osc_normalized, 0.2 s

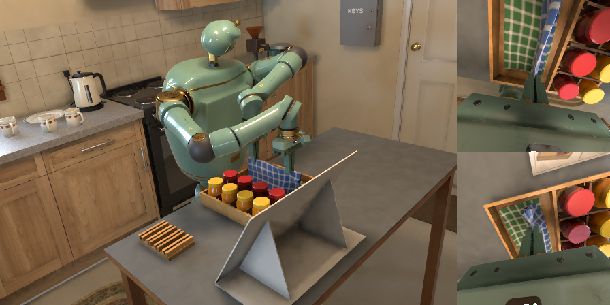R 508 -132 123, 0 1 -100, -11 -99 -1, 2. L 349 -115 122, 1 0 -100, -10 -99 0, 2. Base. Camera 1149 -1114 716, -62 67 -40, 76 65 -9

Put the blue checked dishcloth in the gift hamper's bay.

[0.009, 0.053, -0.040, 0.000, 0.000, 0.000, 0.93, 0.007, 0.052, -0.040, 0.000, 0.000, 0.000, 0.95, 0.000, 0.000, 0.000]
